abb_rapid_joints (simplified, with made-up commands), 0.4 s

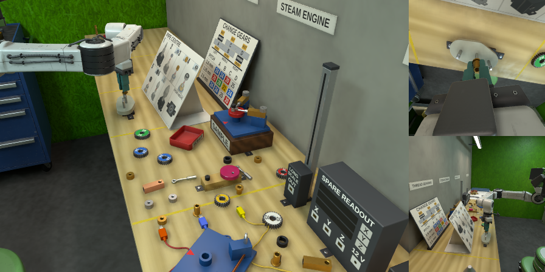R joints 35 88 -93 91 -92 87 -135, 816 105 103, 0 -1 -100, 19 -98 1, 15. Torso joints 412. Base. Camera 405 -1162 683, 45 71 -54, 84 -54 0
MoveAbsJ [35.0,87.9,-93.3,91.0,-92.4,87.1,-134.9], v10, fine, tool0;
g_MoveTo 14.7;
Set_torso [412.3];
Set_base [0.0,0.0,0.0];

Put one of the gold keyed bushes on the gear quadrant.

MoveAbsJ [34.9,87.1,-94.1,90.9,-93.3,86.2,-134.9], v30, fine, tool0;
g_MoveTo 7.7;
